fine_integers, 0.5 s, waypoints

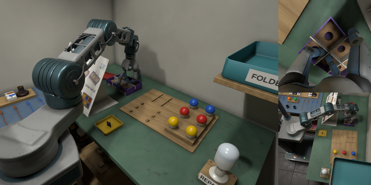R 691 276 45, -1 4 -100, -2 100 4, 8, tips 0 -12 157, 100 0 154, 0 15 157, -99 0 155. Base. Camera 40 -422 533, 63 59 -51, 70 -72 3
69124,27599,4544,262,-31346,-588,828,0,-1249,15711,9987,0,15443,0,1479,15695,-9857,0,15490,0,0,0

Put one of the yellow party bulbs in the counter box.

69137,27617,5832,263,-31357,-590,2236,0,-2049,15711,12296,0,13947,0,2079,15695,-12052,0,14128,13,-1,-3
